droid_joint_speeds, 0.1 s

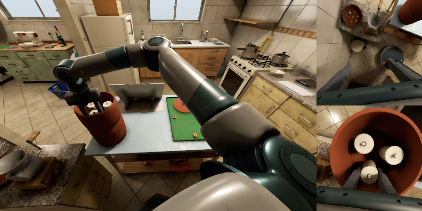R joints 102 7 -102 83 -77 81 90, 617 55 251, 0 0 -100, -27 -96 0, 52. L joints 13 122 9 114 128 -96 25, 366 484 500, 0 0 -100, 0 -100 0, 128. Torso joints 818. Base. Head -31 43. Camera 126 -39 688, 63 -38 -68, -51 -86 0

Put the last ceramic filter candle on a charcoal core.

[-0.01, 0.00, -0.01, -0.01, -0.01, -0.01, -0.01, 0.68, 0.00, 0.00, 0.00, 0.00, 0.00, 0.00, 0.00, 0.00, 0.000, 0.000, 0.000, 0.00, 0.00, 0.00]
